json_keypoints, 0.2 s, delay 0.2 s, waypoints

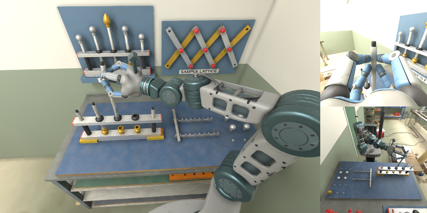R 497 322 399, 48 87 -7, 60 -38 -70, 20, tips 0 -19 157, 20 0 157, 0 20 157, -19 0 157. Base. Head -4 43. Camera 23 158 683, 73 -5 -68, -6 -100 0
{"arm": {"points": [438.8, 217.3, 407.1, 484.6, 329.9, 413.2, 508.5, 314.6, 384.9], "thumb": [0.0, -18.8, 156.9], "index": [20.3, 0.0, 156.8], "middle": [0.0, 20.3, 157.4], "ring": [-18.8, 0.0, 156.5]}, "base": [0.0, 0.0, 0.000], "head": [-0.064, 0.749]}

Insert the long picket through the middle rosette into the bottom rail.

{"arm": {"points": [439.3, 217.7, 401.0, 489.3, 327.6, 401.3, 504.8, 317.4, 382.7], "thumb": [1.0, 6.3, 142.7], "index": [-18.7, 1.0, 128.8], "middle": [3.0, -19.6, 127.5], "ring": [17.2, 1.0, 130.5]}}
